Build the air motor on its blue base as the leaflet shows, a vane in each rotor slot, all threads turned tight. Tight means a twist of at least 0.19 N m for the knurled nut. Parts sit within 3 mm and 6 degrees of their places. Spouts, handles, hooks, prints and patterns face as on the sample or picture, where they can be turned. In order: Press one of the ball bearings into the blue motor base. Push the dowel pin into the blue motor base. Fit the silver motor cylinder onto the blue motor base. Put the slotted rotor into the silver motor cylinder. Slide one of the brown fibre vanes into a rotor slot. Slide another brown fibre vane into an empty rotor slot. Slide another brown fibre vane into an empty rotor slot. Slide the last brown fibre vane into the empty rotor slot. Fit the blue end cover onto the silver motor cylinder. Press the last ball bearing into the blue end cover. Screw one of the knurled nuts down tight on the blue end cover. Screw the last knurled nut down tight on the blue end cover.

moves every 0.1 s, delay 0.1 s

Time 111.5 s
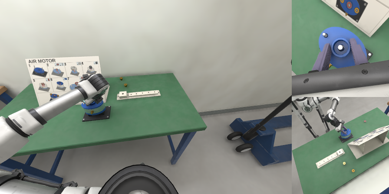C544 R424610353448578534555500584041e410562255

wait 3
R500501500500500500511
hold
hold
R500500500
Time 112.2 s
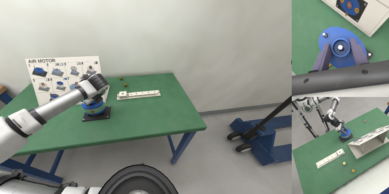C544 R424611353448578534554500584052e410562255

hold
hold
hold
R498490499500500500496
R494481498
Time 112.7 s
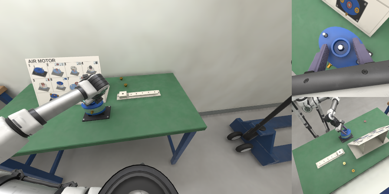C544 R423609353448578534555500584052e410562254

R479479492499499500500
R463484485
R452494481500499499500
R449504480500498499500
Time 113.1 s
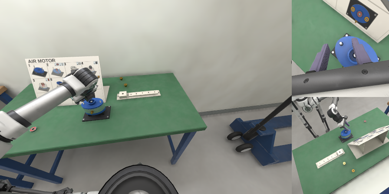C544 R410603348448579533554500584048e409560244

R449511481
R450515481499499500500
R450517480500498499500
R451519481
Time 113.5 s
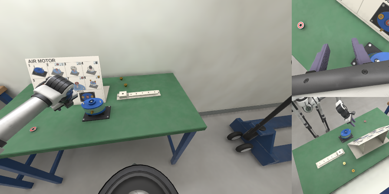C544 R391607341448579531552501586048e409564235

R452521481500498500500
R452521481499498500500
R452522482
R453523482500499500500
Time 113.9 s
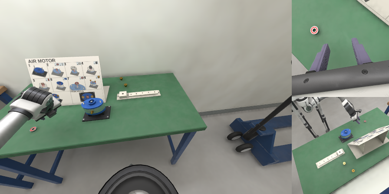C544 R368617333448580529549500587048e409572226

R456524483500498499500
R459522484
R467519488500499500500
R476515491
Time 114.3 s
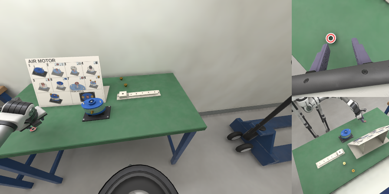C544 R351627327448581528548500588048e409579224

R485511495
R490507497
R495504499
R498502500
